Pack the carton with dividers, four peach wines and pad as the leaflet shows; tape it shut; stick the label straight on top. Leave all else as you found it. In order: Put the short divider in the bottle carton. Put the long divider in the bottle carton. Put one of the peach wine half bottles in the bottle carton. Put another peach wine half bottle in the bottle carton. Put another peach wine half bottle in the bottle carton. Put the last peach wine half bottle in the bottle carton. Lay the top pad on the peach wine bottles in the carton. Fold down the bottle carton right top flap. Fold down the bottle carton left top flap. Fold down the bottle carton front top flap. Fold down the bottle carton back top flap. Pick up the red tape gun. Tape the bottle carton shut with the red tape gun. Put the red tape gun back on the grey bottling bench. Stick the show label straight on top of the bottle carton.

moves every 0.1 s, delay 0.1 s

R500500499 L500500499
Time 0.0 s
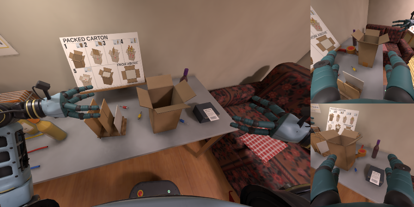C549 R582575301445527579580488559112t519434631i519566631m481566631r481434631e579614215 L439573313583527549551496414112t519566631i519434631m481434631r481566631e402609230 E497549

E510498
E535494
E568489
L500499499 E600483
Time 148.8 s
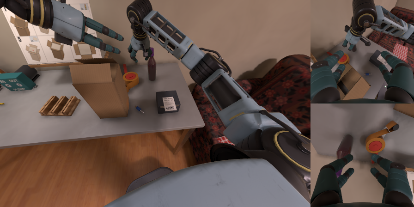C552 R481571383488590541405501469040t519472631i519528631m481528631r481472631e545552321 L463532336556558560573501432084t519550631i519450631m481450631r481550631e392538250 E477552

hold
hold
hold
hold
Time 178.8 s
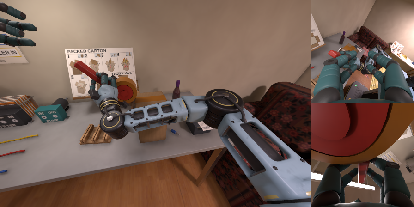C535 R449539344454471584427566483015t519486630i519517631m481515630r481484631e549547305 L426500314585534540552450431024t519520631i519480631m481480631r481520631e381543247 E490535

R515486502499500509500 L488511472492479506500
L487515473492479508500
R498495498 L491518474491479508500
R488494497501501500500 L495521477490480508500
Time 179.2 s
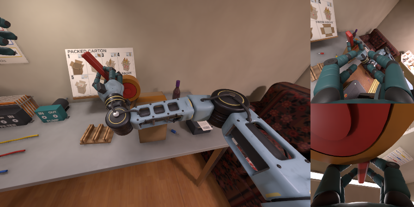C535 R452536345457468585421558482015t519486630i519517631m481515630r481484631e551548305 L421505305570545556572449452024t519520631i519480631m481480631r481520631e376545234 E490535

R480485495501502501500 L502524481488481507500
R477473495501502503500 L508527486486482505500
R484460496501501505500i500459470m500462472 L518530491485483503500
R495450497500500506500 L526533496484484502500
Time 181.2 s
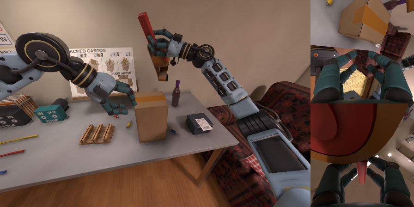C535 R499509375409484538459545421015t519484630i519515630m481514629r481483631e584559300 L476553319554579529570439537024t519520631i519480631m481480631r481520631e390543261 E490535

R511491495475514482500t500523490m500463474 L499499498
R508492491474516484500
R510497490475518485500
R514501491475520486500
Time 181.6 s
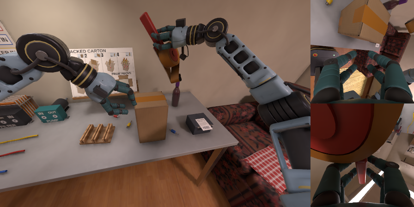C535 R503507374417516553452527417015t519483631i519515630m481514629r481483631e589542296 L476553319554579529570439537024t519520631i519480631m481480631r481520631e390543261 E490535

R520508493476521488500
R524513494476522489500t500524489i500461472r500538477
R528518496476522490500
R530522497476523490500
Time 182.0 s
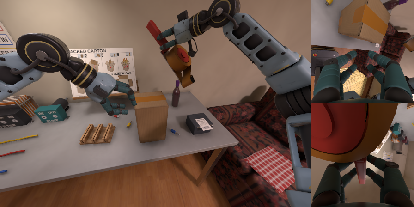C535 R511512373436542564434511426015t519483631i519514630m481514629r481483631e590532292 L476553319554579529570439537024t519520631i519480631m481480631r481520631e390543261 E490535

R533526498477523491500
R535529499477524491500t499525488i500462472m500465475
R537532501477524491500
R539534502477524491500
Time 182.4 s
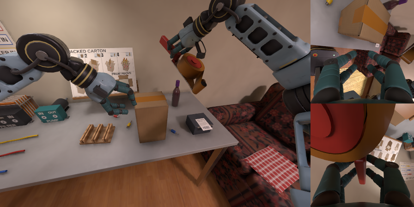C535 R524523373459565564416500446015t518483631i519514630m481514629r481483631e590529290 L476553319554579529570439537024t519520631i519480631m481480631r481520631e390543262 E490535

R540536503478524492500
R542538503478525492500
R541538503480524492500
R539536503481523493500i500462473m500465477r500539476
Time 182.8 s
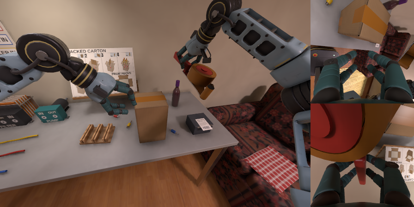C535 R539536374483582554404497474015t518483631i519514630m481514629r481483631e588528291 L476553319554579529570439537024t519520631i519480631m481480631r481520631e390543261 E490535

R531530503484518494500e488498505
R523522502488513496500
R512513500493508497500
R505505498496504498500
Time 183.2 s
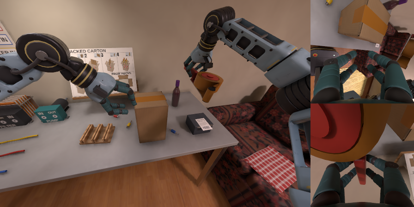C535 R549545376495590544400499492015t518483631i519514630m481514629r481483631e587528292 L476553319554579529570439537024t519520631i519480631m481480631r481520631e390543261 E490535

hold
hold
hold
Rt500526487i500463474
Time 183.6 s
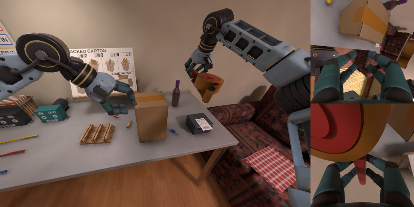C535 R549546376497590543400500493015t518483631i519514630m481514629r481483631e586528292 L476553319554579529570439537024t519520631i519480631m481480631r481520631e390543261 E490535

R500498498498500499500
R500499498 L498500498
L497500498
hold
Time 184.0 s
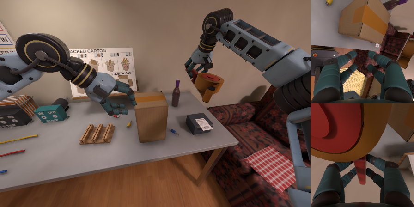C535 R549546376497591542400500493015t518483631i519514630m481514629r481483631e586528292 L475553319554579529570439537024t519520631i519480631m481480631r481520631e390543261 E490535

Rm500466478r500539475
hold
hold
B502500502
